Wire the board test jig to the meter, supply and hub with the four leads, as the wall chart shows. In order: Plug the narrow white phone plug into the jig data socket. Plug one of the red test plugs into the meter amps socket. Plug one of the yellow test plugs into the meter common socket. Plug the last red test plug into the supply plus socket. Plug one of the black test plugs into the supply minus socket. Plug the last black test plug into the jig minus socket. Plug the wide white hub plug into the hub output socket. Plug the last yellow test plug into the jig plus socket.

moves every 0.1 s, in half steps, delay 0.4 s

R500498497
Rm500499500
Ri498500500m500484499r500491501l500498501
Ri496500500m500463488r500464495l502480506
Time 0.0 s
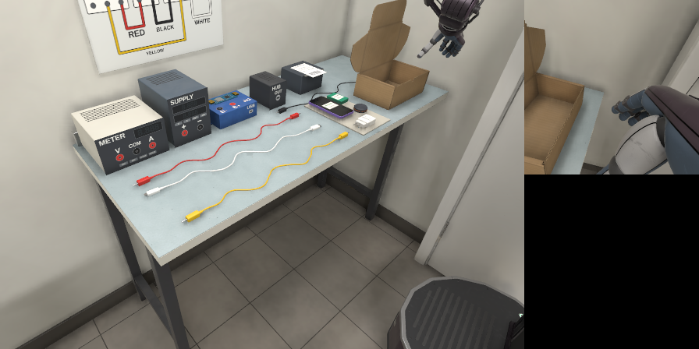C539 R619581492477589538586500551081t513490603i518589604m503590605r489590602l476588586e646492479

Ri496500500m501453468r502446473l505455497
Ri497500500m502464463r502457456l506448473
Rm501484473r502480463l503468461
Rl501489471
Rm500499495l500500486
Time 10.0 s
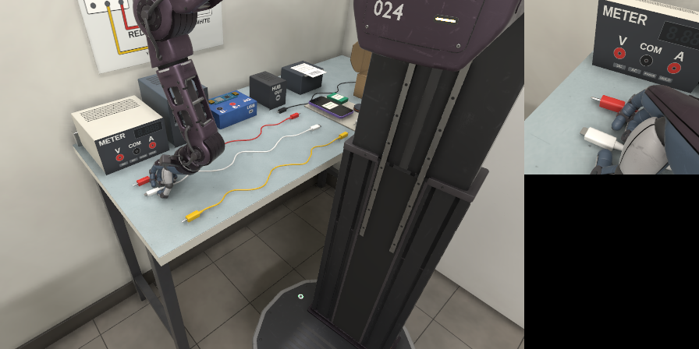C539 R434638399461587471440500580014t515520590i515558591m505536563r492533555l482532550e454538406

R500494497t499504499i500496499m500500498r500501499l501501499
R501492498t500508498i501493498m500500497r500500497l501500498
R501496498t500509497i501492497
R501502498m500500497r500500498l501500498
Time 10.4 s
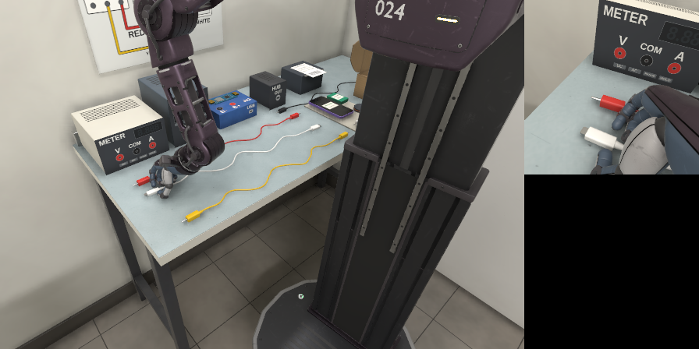C539 R434638399461587471440500580014t515520590i514558591m505536563r492533555l482532550e454538406

R501506498t500496502i499504502m500500502r500500502l500500501
R501506498i500502502l500500502
Rt500499501i500498501m500500502r500501501l500500501
R501502498t500504499i501493498m500500498r500500498l500500498
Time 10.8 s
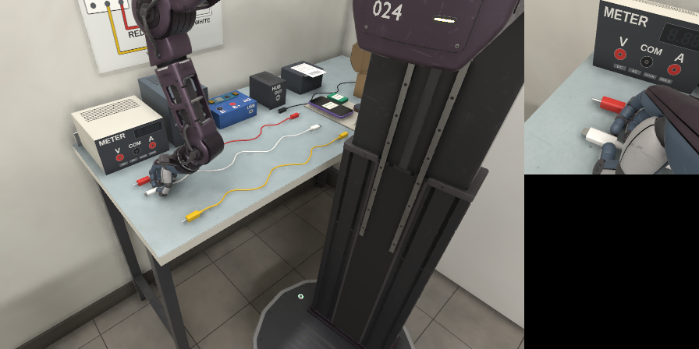C539 R434637399461588471440500580003t515528588i515551589m505536560r492533553l483533548e454537406

Rt500505499i501492498
R501494498t500506498i501493498m500500497r500500498
R501476498t500506499m500500497r500500498l501501498
R500462497r500500498
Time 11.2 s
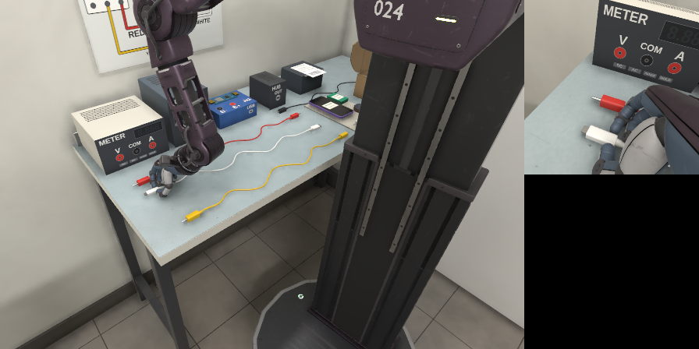C539 R434638399461587471440500580005t515526589i515552590m505536561r492534554l482533549e454538406

R500454500t501506498m500500497r500500498l501501498
R501462498t501507497i501494497r500500498l500500498
Ri501493497m500500498r500500498
R501494498
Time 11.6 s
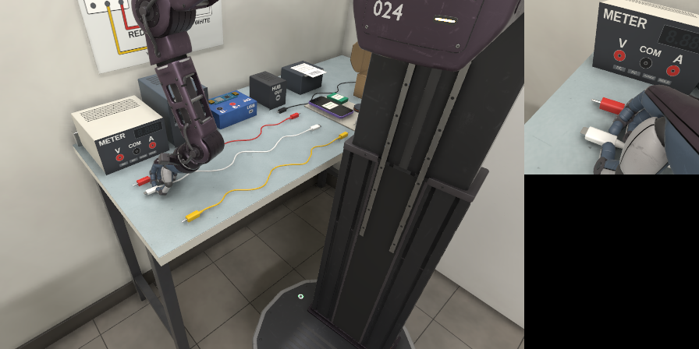C539 R434636399461588471440500580002t515528589i515549591m505536557r492534551l482533546e454537407

Rt501507497m500501498r500501499l500501499
Rt501508497
Ri502492496r500501499
Rm500501499l500501499
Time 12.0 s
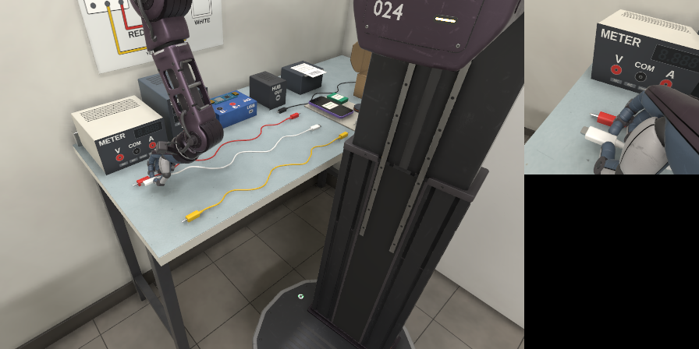C539 R434630399461588471440500580002t515528589i515549591m505536555r492533549l482533544e452531410

hold
R502500501r499501499
hold
hold
hold
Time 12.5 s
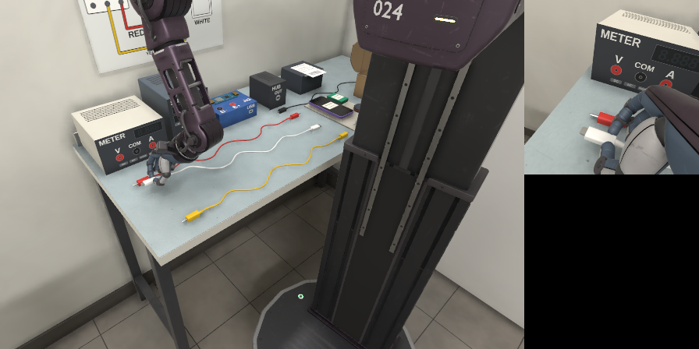C539 R434630399461588471440500580002t515528590i516549591m505537553r492534548l482534543e452531410

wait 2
R517474523499510494500
R533450553498522486500
R550438580499534482500
R558442592500540480500
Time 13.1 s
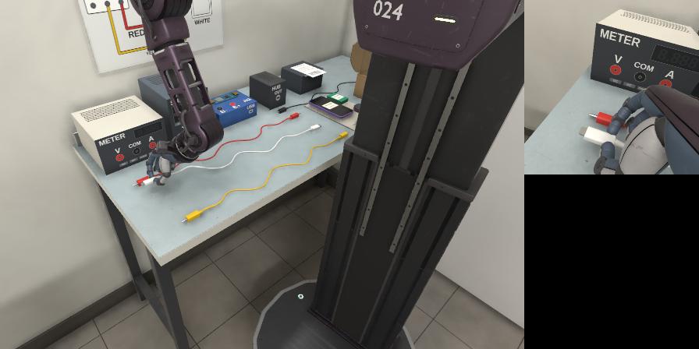C539 R434630399461588471440500580003t515528590i517549591m505538552r491535547l482535543e452531410

R566446598502544481500
R567448596502546484500
R570454596506548489500
R575462597508548493500
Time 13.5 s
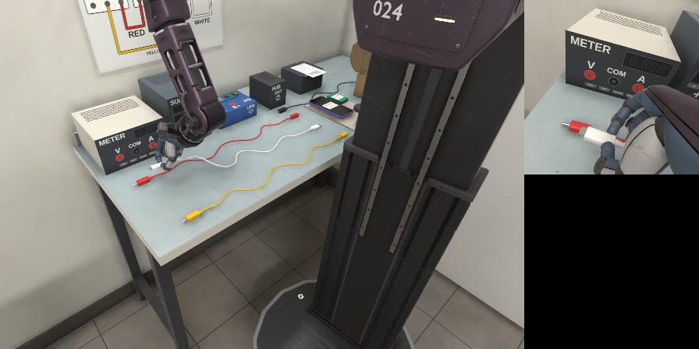C539 R439622408464590475451505587003t515528590i517549591m505538552r491535547l482535543e452523418

R582472597510550497500
R586484595510552500500
R591502592512556504500
R592518587511558506500
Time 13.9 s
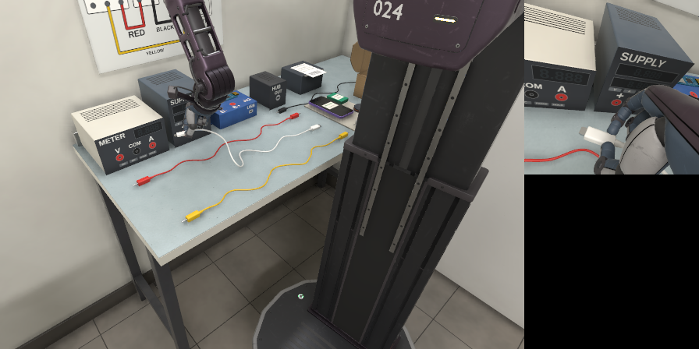C539 R451613426468594485477507597003t515528590i517549591m505538552r491535547l482535543e455510428

R593534583510558507500
R591546579508560509500
R589560575508560509500e521582489
R585566570508558509500
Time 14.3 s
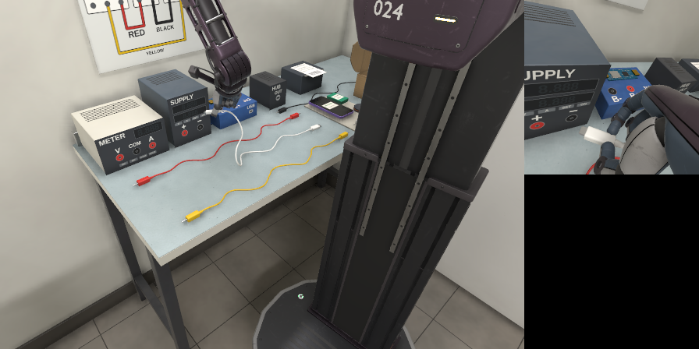C539 R469609448467594504516501599003t515528590i517549591m505538552r491535547l482535543e457509430

R580570566507554508500
R570568560505550506500
R535556549505534504500
R504540538502518501500t502508497r500501500
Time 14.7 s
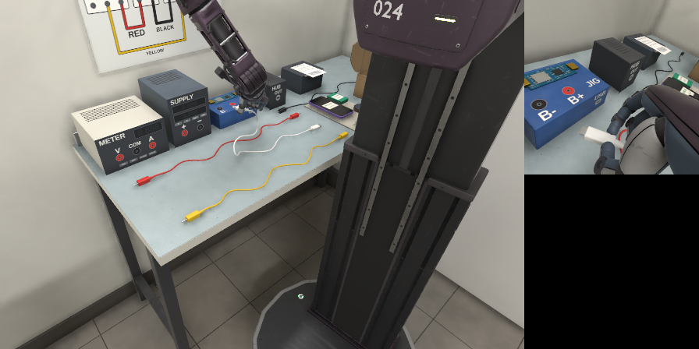C539 R486618465467591523554498584003t515528590i517549591m505538552r491535547l482535543e459522427

R489520522
R492506507
hold
hold
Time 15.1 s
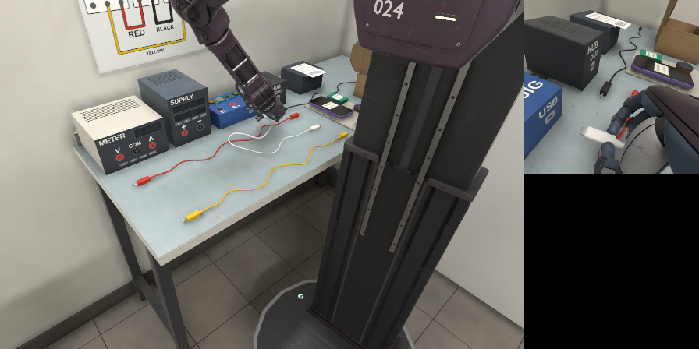C539 R499629477471589536576498564003t515528590i517549591m505538552r491535547l482535543e466537426

hold
hold
hold
R501498496
